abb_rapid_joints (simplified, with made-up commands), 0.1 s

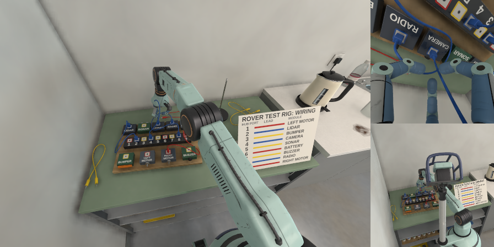R joints -16 64 30 8 76 -74, 677 236 982, 3 19 -98, 4 98 19, 26, tips 0 -21 132, 18 10 133, -18 10 133. Torso joints 302. Base. Camera 49 195 1554, 67 -12 -73, -18 -98 0
MoveAbsJ [-15.7,63.7,29.5,8.5,76.4,-73.5], v10, fine, tool0;
g_MoveTo 25.8;
Set_thumb [0.0,-21.2,132.4];
Set_index [18.2,10.4,132.6];
Set_middle [-17.8,10.3,132.8];
Set_torso [301.7];
Set_base [0.0,0.0,0.0];

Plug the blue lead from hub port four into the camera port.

MoveAbsJ [-15.8,64.3,29.6,8.5,75.8,-73.6], v30, fine, tool0;
g_MoveTo 26.4;
Set_thumb [0.0,-22.0,132.5];
Set_index [18.6,10.6,132.8];
Set_middle [-18.2,10.6,133.0];
Set_base [0.0,-0.1,0.0];
